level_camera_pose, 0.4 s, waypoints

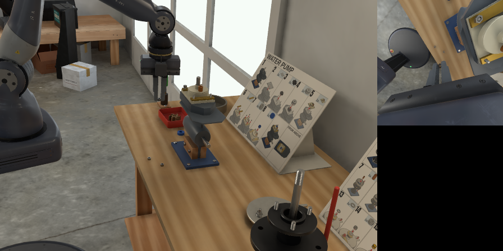R -66 478 1185, -1 100 0, 99 1 12, 9. Base. Camera 700, 2 43 90, 100 -4 0
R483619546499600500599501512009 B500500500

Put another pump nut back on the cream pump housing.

R507605549499600499565501576000
